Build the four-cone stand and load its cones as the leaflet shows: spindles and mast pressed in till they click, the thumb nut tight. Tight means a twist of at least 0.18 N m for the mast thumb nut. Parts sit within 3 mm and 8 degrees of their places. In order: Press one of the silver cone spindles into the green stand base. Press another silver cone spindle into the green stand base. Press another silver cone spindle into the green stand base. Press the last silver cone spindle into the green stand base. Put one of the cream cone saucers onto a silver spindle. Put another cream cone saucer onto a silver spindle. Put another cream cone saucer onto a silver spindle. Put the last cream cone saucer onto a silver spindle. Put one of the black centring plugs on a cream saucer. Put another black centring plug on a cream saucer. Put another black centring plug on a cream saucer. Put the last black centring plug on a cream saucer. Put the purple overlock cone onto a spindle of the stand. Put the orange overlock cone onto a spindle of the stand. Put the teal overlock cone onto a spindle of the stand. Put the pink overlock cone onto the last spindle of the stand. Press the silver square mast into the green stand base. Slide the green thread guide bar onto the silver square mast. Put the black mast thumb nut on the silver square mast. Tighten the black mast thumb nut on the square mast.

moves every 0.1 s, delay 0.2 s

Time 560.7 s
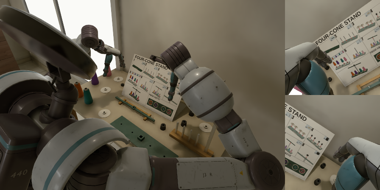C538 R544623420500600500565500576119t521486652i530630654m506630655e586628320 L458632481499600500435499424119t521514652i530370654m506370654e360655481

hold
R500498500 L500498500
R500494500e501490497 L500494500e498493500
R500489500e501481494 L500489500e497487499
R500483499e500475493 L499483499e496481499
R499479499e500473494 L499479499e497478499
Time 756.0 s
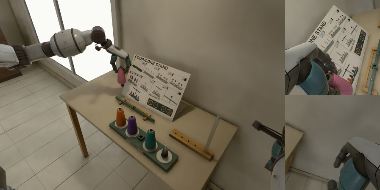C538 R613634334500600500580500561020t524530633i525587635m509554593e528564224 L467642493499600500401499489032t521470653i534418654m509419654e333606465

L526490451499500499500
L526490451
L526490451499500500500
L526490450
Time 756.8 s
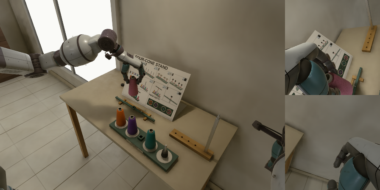C538 R613634334500600500580500561020t524530633i525587635m509554593e528564224 L488634451499600499401499489032t521470653i534418654m509419654e354616461

L526493450
L526493450
L526495449
L526495450
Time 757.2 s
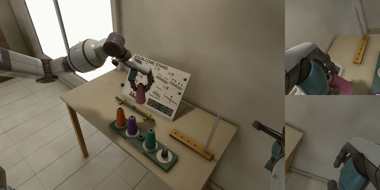C538 R613634334500600500580500561020t524530633i525587635m509554593e528564224 L499631429499600498401499489032t521470653i534418654m509419654e371622457

L526497450
L526498450
L526500449
L526502449
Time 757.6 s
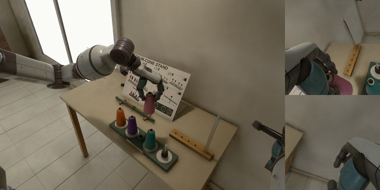C538 R613634334500600500580500561020t524530633i525587635m509554593e528564224 L511629406499600498401499490032t521470653i534418654m509419654e393627447

L526505450e537505476
L525510452499500499500
L522519457
L519526463
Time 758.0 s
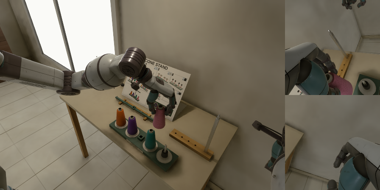C538 R613634334500600500580500561020t524530633i525587635m509554593e528564224 L520631387499600498401499489032t521470653i534418654m509419654e405629439

L512528476
L505524489
L501514498
hold
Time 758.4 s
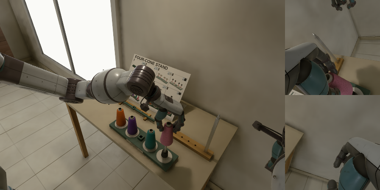C538 R613634333500600500580500561020t524530633i525587635m509554593e528564224 L527642373499600498401499489032t521470653i534418654m509419654e412634428

hold
hold
L500502499501500501500
L500505499502500501500
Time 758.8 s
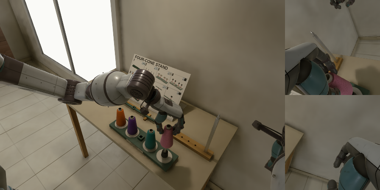C538 R613634334500600500580500561020t524530633i525587635m509554593e528564224 L527643373500600497401500489032t521470653i534418654m509419654e411635427

L500508500
L500510500
L500513501
L500516500
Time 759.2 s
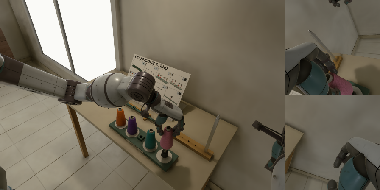C538 R613634334500600500580500561020t524530633i525587635m509554593e528564224 L527646373499600499401499489032t521470653i534418654m509419654e411635427

L500522500e492505500
L500527500
L499531501
L499530500
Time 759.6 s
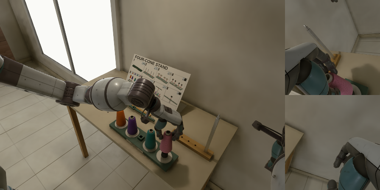C538 R613634334500600500580500561020t524530633i525587635m509554593e528564224 L527654373499600499401499489032t521470653i534418654m509419654e409637426

L500525501
L500520500
L500511500
hold
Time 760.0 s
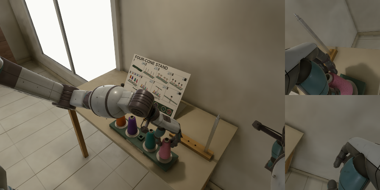C538 R613634334500600500580500561020t524530633i525587635m509554593e528564224 L527665373499600499401499489032t521470653i534418654m509419654e404640425

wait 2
Lt500492499i499504499m500504499
Lt500499500i500501500m500501500
Lt500501500i500499500m500499500
hold
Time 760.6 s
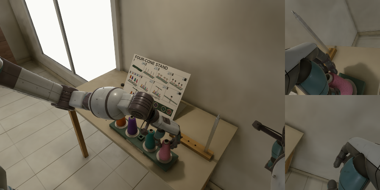C538 R613634334500600500580500561020t524530633i525587635m509554593e528564224 L527667373499600499401499489032t521471653i534418654m509419654e403641424

L500500500t500500499i500499500m500499500
L500498500t500501500i500499500m500499500
L500491500t500505500i500494500m500494500
L500482500t500508500i500490500m500488500
L500474500t500510500i500488500m500487500
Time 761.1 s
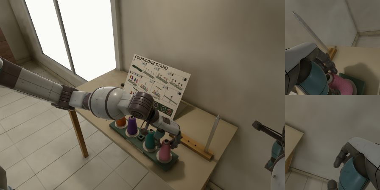C538 R613634334500600500580500561020t524530633i525587635m509554593e528564224 L527667373499600499401499489036t521473653i534416654m509417654e403641424

L501471500501501500500t500509500i500490500m500489500e512489507
L502475499504503499500t500505500e513487508
L502482498508505498500t500501500
L505484496512506497500
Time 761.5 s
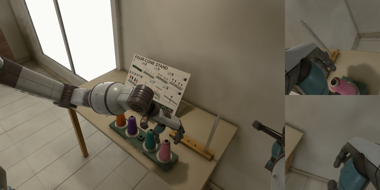C538 R613634334500600500580500561020t524530633i525587635m509554593e528564224 L527656373500600500400500490062t521484653i534402655m509401654e408637427

L510484494515508496500
L515486493516509496500
L518491493516509496500
L520495493515509496500
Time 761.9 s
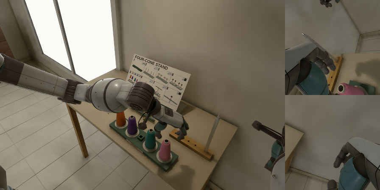C538 R613634334500600500580500561020t524530633i525587635m509554593e528564224 L529650373505599515400505499064t521484653i534401654m509400654e412633428

L520498493515509495500
L520501492516509495500
L520502492516510495500
L520503493516510495500
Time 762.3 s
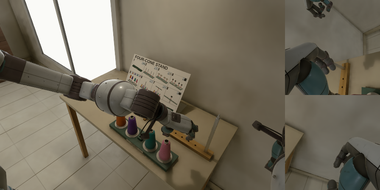C538 R613634334500600500580500561020t524530633i525587635m509554593e528564224 L538647371514592536401510514064t521484653i534401654m509400654e421628428

L520505494515509495500e513488500
L520506495515509495500
L520506496515509495500
L519508496515510496500i500499500
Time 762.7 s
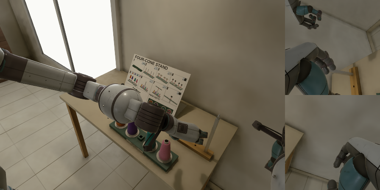C538 R613634334500600500580500561020t524530633i525587635m509554593e528564224 L547648368527580553405512530064t521484653i534401654m509400654e427623427

L520507496516510495500
L520507497516509495500
L519508498515509495500
L519508501515510495500
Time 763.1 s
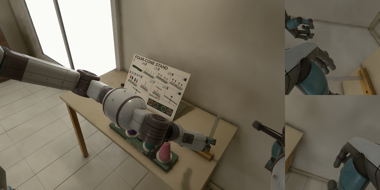C538 R613634334500600500580500561020t524530633i525587635m509554593e528564224 L556650367540564566411509545064t521484653i534400654m509400654e432619426

L519509503515510495500e508490502
L518509505515509496500
L516508507513508496500
L513507508509506497500
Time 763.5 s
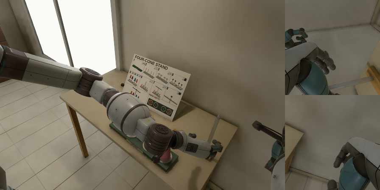C538 R613634334500600500580500561020t524530633i525587635m509554593e528564224 L565653367553545572418504558064t521484653i534400654m509400654e436616425

L510504508506504498500
L505502505
L501501502
hold
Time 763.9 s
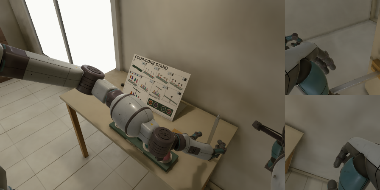C538 R613634334500600500580500561020t524530633i525587635m509554593e528564224 L571655370561531573424499565064t521484653i534400654m509400654e437614425

hold
hold
L504501505t500498500i500502500m500502500
L508502510t500494500i500505500m500505500
L511503514t500491500i500509500m500508500
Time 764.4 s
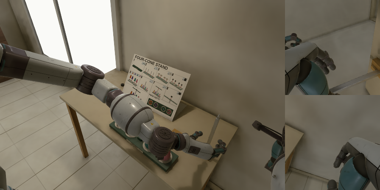C538 R613634334500600500580500561020t524530633i525587635m509554593e528564224 L571655371562531572424498565064t521484653i534400654m509400654e437614425

L512504515500501500500t500489500i500510500m500510500e502494503
L511504514t500490500i500511500m500511500e502494503
L510503513t500491500i500505500m500505500e502496502
L505503507t500498500i500505500m500505500
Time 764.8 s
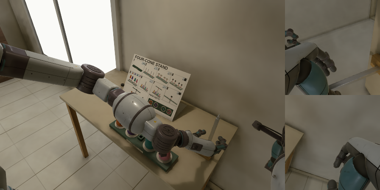C538 R613634334500600500580500561020t524530633i525587635m509554593e528564224 L575656376562531572424498565047t521476653i534408655m509408654e438613426

L502501503t500498500i500503500
Lt501500500i500501500m500501500
L500499500t501494499i499503499m500503499
Lt500498500i500503500m500503500
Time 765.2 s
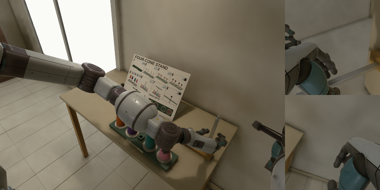C538 R613634334500600500580500561020t524530633i525587635m509554593e528564224 L578658379562531572425498566033t521469653i534416655m509416654e438612426

Lt500497500i500504500m500504500
L500501500t499498501i500503501m500504501
Lt500497500i500504500m500504500
Lt500496500i500505500m500505500
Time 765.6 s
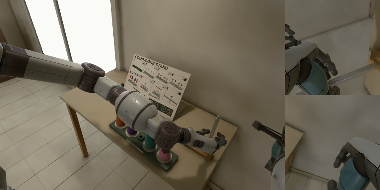C538 R613634334500600500580500561020t524530633i525587635m509554593e528564224 L578657379562531572425499566026t522466653i534419654m509419654e438612427

Lt500495500i500506500m500505500
Li500505500m501505500
Lt500496500i500506500m500505500
Lt499500500i500506500m500505500
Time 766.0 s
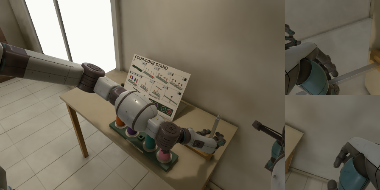C538 R613634334500600500580500561020t524530633i525587635m509554593e528564224 L578658379562531572425499566014t522460653i534426655m509426655e438612426

Lt500497499i500502499m500501499
Lt501489497i499503498m500503498
Lt502482495i498505497m500505497
Lt502483495i498507498m499507497
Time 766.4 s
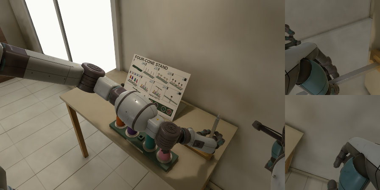C538 R613634334500600500580500561020t524530633i525587635m509554593e528564224 L578658379562531572425499566011t521461654i534430655m509429655e438612426

Lt501484495i498508497m499508497
L500499500i499509497
L500491500
L499481500
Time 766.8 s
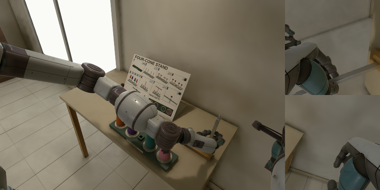C538 R613634334500600500580500561020t524530633i525587635m509554593e528564224 L578658379562531572425498566009t521458653i533429655m509428654e438612426

L497473504
L491470510e496483519
L480472522e485482531
L469475532e473485539
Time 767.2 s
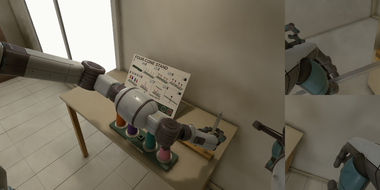C538 R613634334500600500580500561020t524530633i525587635m509554593e528564224 L577650380562531572425499566009t521458653i534429655m509429655e437607431

L459485536500500500500e463491541
L455489535500501500500e458493539
L451495531e454495536
L449498526e453497532
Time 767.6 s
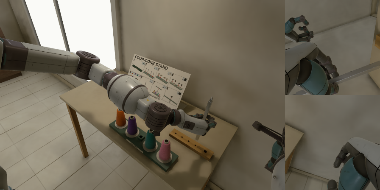C538 R613634334500600500580500561020t524530633i525587635m509554593e528564224 L566641391563531571425499566009t521458653i534429655m509429655e428603444

L446500520e453499527
L444502516500500500500e452500524
L443503510e453502520
L442505504e454504516
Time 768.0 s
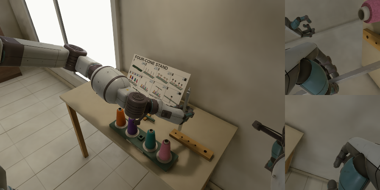C538 R613634334500600500580500561020t524530633i525587635m509554593e528564224 L545640402563532571426499567009t521458653i534429655m509429655e409601458

L443505497e457505511
L444505492501500500500e459506508
L445508487e462509504
L449509485e467511501
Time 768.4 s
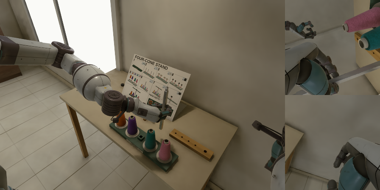C538 R613634334500600500580500561020t524530633i525587635m509554593e528564224 L521641404564532570426499568009t521458653i534429655m509429655e390602465

L461509486500500500500e476510499
L474510489e485509498
L488507494
L497502497
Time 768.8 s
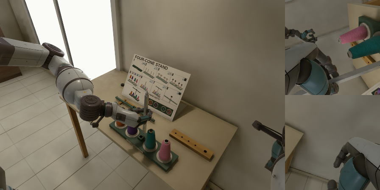C538 R613634334500600500580500561020t524530633i525587635m509554593e528564224 L499644399565532569427499568009t521458653i534429655m509429655e374607467

hold
hold
L499503501500500498500
L498505502500501497500
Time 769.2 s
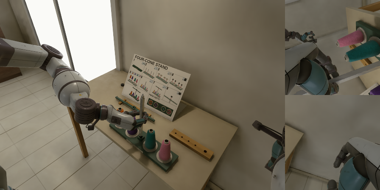C538 R613634334500600500580500561020t524530633i525587635m509554593e528564224 L497645397564532570427499568009t521458653i534429655m509429655e374607466

L498504502
L499501501500501499500
hold
hold
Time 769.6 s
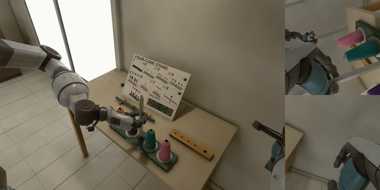C538 R613634334500600500580500561020t524530633i525587635m509554593e528564224 L497647398566530569427501569009t521458653i534429655m509429655e372608466

hold
hold
L499500500500501500500
L499502500
L500504500
